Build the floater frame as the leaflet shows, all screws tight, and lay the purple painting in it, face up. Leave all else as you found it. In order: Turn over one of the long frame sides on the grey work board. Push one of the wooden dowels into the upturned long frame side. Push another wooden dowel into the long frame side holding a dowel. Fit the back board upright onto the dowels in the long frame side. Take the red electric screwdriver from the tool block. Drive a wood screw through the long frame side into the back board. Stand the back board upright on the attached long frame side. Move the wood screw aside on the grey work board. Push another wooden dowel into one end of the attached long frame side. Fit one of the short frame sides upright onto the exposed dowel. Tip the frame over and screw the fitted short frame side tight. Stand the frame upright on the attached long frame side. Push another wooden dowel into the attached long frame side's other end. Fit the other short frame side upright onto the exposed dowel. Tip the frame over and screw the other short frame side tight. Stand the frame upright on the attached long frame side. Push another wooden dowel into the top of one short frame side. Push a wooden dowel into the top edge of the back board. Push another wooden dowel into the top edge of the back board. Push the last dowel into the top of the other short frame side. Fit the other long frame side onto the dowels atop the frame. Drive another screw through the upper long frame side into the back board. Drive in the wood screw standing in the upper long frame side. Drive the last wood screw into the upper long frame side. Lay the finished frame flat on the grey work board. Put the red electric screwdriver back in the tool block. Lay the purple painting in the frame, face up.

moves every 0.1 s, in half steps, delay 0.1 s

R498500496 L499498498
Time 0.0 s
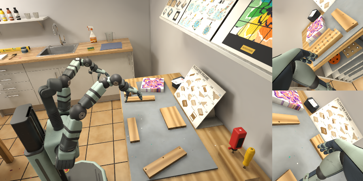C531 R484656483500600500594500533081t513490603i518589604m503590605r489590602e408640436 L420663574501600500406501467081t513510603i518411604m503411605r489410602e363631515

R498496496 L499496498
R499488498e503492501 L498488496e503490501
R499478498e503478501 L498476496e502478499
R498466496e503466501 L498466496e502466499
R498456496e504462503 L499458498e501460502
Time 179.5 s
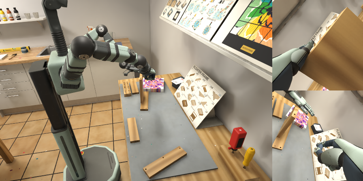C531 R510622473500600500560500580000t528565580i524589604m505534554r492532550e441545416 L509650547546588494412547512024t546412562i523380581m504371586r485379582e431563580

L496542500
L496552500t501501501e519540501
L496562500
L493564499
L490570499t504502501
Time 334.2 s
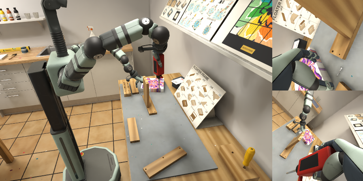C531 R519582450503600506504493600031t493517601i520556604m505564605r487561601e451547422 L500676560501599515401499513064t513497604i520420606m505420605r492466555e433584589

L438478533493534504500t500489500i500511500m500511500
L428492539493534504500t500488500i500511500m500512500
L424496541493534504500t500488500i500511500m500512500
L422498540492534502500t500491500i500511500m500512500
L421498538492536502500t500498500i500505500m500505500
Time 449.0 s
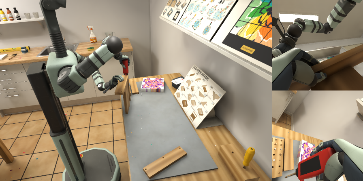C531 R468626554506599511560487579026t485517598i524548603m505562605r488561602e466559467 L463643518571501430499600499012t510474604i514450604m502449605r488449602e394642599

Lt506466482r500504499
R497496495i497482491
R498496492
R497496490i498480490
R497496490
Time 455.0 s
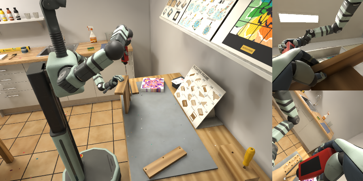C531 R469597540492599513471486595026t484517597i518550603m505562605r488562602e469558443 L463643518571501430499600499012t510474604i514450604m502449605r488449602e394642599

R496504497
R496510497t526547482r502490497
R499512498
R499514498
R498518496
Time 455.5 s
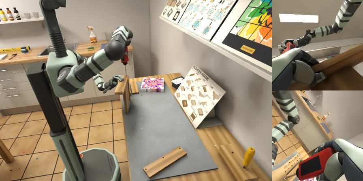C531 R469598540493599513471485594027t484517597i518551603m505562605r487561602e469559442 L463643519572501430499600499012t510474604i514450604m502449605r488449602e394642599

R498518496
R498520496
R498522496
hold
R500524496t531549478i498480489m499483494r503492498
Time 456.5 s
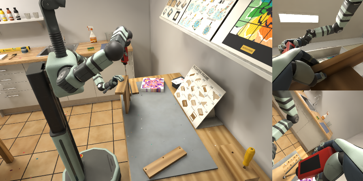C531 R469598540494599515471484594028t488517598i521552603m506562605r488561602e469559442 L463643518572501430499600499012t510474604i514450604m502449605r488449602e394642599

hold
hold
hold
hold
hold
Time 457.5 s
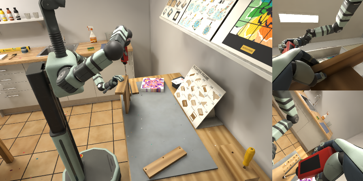C531 R469597540495599514471485594028t488517598i521552603m506563605r488561602e469558442 L463643518572501430499600499012t510474604i514450604m502449605r488449602e394642599

R497494499
R496494497
hold
hold
hold
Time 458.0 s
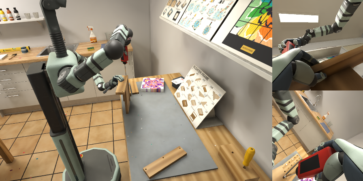C531 R469597540493599513471486595028t488517599i521552603m506563605r488562602e468557442 L463643518571501430499600499012t510474604i514450604m502449605r488449602e394642599

hold
hold
hold
hold
R495498498
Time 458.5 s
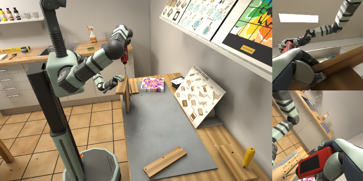C531 R469597540493599513471486594028t488517599i521552603m506563605r488562602e468557442 L463643518572501430499600499012t510474604i514450604m502449605r488449602e394642599

hold
hold
hold
hold
hold
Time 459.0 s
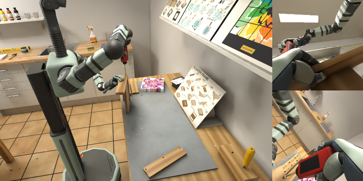C531 R469597540493599513471486594028t488517599i521552603m506563605r488562602e468557442 L463643518572501430499600499012t510474604i514450604m502449605r488449602e394642599

hold
hold
hold
hold
R497490499
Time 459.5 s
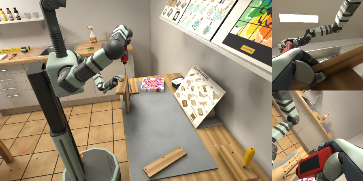C531 R469597540493599513471486594028t488517599i521552603m506563605r488562602e468557442 L463643518572501430499600499012t510474604i514450604m502449605r488449602e394642599

R497480499
R496472497
R496470497
R496472497
R496478497
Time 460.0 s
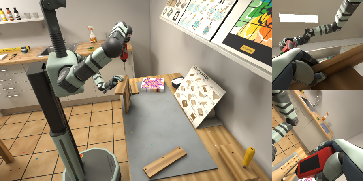C531 R469592540493599513471486594028t489517599i521552603m506563605r488562602e467555443 L463643518571501430499600499012t510474604i514450604m502449605r488449602e394642599

R498486496
R499492498
hold
hold
R502498483500498500500
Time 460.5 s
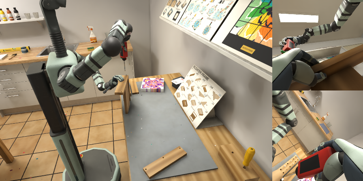C531 R469590540492599513471486595028t489517599i521552603m506563605r488562602e466554443 L463643518571501430499600499012t510474604i514450604m502449605r488449602e394642599

R511500465500494500500
R518500449502490499500
R522502440501488497500
R523502438499488498500
R521502438500488500500e501510468
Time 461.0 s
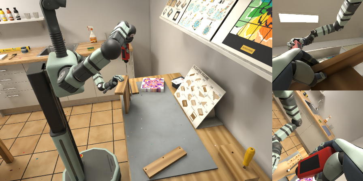C531 R473591529492599512464486592028t489517599i521552603m506563605r488562602e466555437 L463643518571501430499600499012t510474604i514450604m502449605r488449602e394642599

R521504441500488500500t526548477i496479490
R522510443499488498500
R521518446499486498500
R516528450499484498500
R514540458499484498500
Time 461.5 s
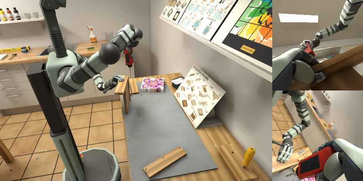C531 R479594515491599511453486587028t488517598i519553604m506563605r488562602e465557428 L463643518571501430499600499012t510474604i514450604m502449605r488449602e394642599

R510548467499484498500
R506556478499486498500
R502558487497486499500
R498560496499486498500
R496562500499488498500
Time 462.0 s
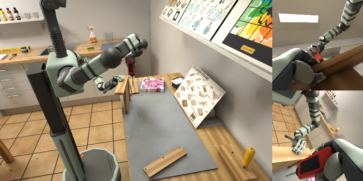C531 R482609508491599509442487580028t488517598i519553604m506563605r488562602e467560425 L463643518571501430498600499012t510474604i514450604m502449605r488449602e394642599

R496562500499488498500e519528515
R497558499499490498500e517528516
R497548499502490499500e512520514
R497536499500492500500
R497516499
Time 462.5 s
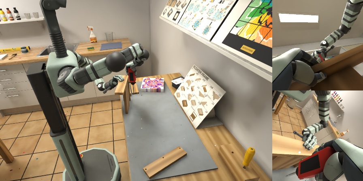C531 R482624508491599508434488574028t488517598i519553604m506563605r488562602e470566428 L463643518571501430499600499012t510474604i514450604m502449605r488449602e394642599

hold
hold
hold
hold
hold
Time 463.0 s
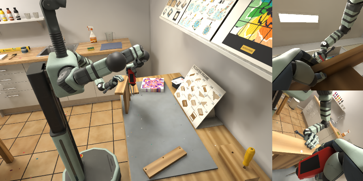C531 R482626508490599507433488573028t488517598i519553604m506563605r488562602e471567429 L463643518571501430499600499012t510474604i514450604m502449605r488449602e394642599

hold
hold
R489496501
R483498502
R480498504497500499500
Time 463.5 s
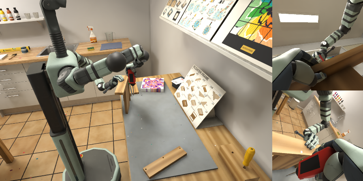C531 R481626508491599507433488573028t488517598i519553604m506563605r488562602e471567429 L463643518571501430499600499012t510474604i514450604m502449605r488449602e394642599

R479498502497498499500t526548478i498478489
hold
R493498499
hold
hold
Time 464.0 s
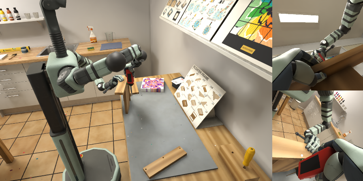C531 R478626509491599506433489573028t487517598i519553604m506563605r488562602e471567428 L463643518571501430499600499012t510474604i514450604m502449605r488449602e394642599

hold
hold
R496496500
R494496501
R491496500
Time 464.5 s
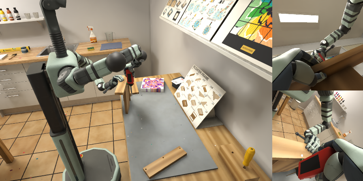C531 R478626509491599506433489573028t487517598i519553604m506563605r488562602e471567428 L463643518571501430499600499012t510474604i514450604m502449605r488449602e394642599

R488498499
R488496499
R489496501
R489496501
R488498499
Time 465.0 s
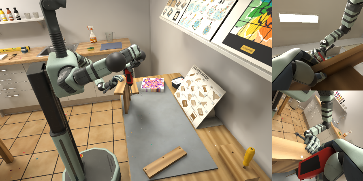C531 R476626509491599506433490573028t487517598i519552603m506562605r488562602e471567428 L463643518571501430499600499012t510474604i514450604m502449605r488449602e394642599

R488496499
R490496499
R491496500
R491498500
R491498500
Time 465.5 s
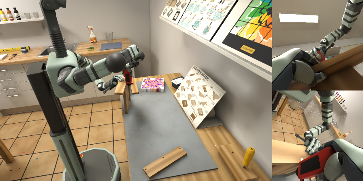C531 R475626510491599506433489573028t487517598i519552603m506562605r488562602e470567427 L463643518571501430499600499012t510474604i514450604m502449605r488449602e394642599

hold
hold
hold
R501496497
R507496496
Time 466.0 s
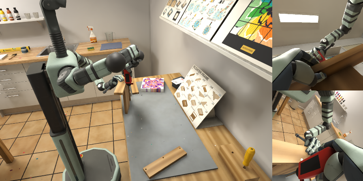C531 R474626510491599506433490573028t487517598i519552603m506562605r488562602e470567427 L463643518571501430499600499012t510474604i514450604m502449605r488449602e394642599

R514498497 L499496498
R519498497
R515496499
R511496499
hold
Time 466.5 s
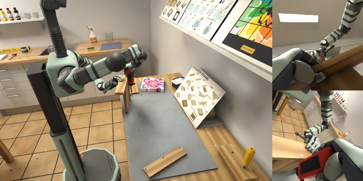C531 R479626509491599506433489573028t487517598i519552603m506563605r488562602e471567429 L464643518571501430498600499012t510474604i514450604m502449605r488449602e394642599

hold
hold
R505496497 L495498498
R514492497500502500500
R514472497500506500500 L495500498
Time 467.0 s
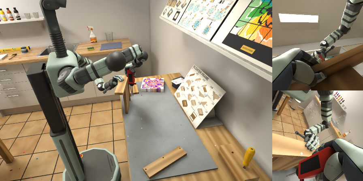C531 R480626509490599506433489573028t487517598i519552603m506563605r488562602e471566429 L463643518571501430498600499012t510474604i514450604m502449605r488449602e394642599

R510450497500510500500 L496500500502500499500
R503428501500514500500t528548479i498479490m498481493r501492498
R495420507499518498500
R486424521499520498500 L496500500
R479430536500520500500e497488511
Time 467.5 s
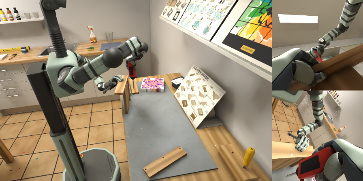C531 R482611510491599507442490581029t488517598i519553604m505563605r487562602e468561428 L463643518571501430499600500012t510474604i514450604m502449605r488449602e394642599

R473444551500518500500
R471454559500518500500
R467460565500518500500
R467460565500518500500
R465460566500518500500
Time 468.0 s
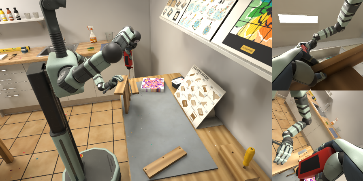C531 R476598524492599508456490589029t488517599i519553604m505563605r487562602e467558434 L463643518571501430499600500012t510474604i514449605m502449605r488448602e394642599

R466460564500518500500
R469464560500516500500
R472472554500516500500
R481488533
R492502511
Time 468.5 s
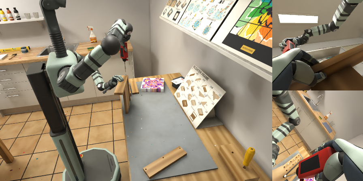C531 R468590540493599508470490595029t488517599i519553604m505563605r487562602e465553445 L463643518571501430499600500012t510474604i514449605m502449605r488448602e394642599

R499504498502500499500
hold
Rt526548479i498478489
R496496497
R496498497
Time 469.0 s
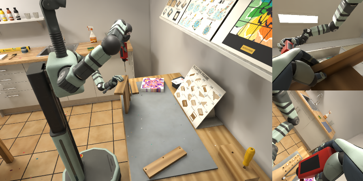C531 R468591541493599508470490595029t488517598i519553604m505563605r487562602e465553446 L463643518571501430499600500012t510473604i514449605m502449605r488448602e394642599

R498502496502500499500
R499508494
R499512494504500498500
R499514494
R498510496
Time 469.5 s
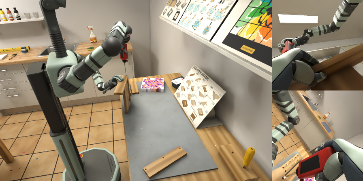C531 R468594540494599510470489595029t488517598i519553604m505563605r487562602e466554445 L463643518571501430499600500012t510473604i514449605m502449605r488448602e394642599

R499506498
hold
hold
Rt525548479
hold
R496498497
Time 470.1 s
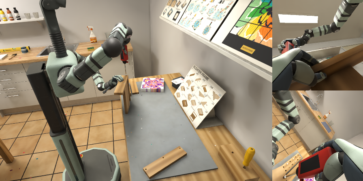C531 R468595540494599510470488595029t488517598i519553604m505563605r487562602e467555444 L463643518571501430499600500012t510473604i514449605m502449605r488448602e394642599

R496502497
R497508499
R499512498
R498514496
R498518496
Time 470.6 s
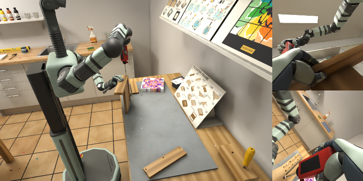C531 R468596540494599511470488595028t487517598i519552603m505563605r487562602e467556444 L463643518571501430499600500012t510473604i514449605m502449605r488448602e394642599

R498520496
R500526496
R500528496
R501530497t531548478m499482494r503492498
R501532497
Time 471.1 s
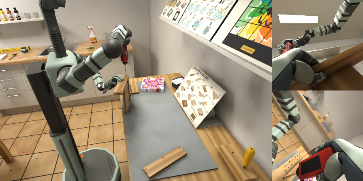C531 R468597540495599512470487594027t485518597i519551603m505562605r487562602e467556443 L462643519572501430499600500012t510473604i514449605m502449605r488448602e394642599

R503532496
R502534495
hold
hold
R501534497 Lt507466481r501504499
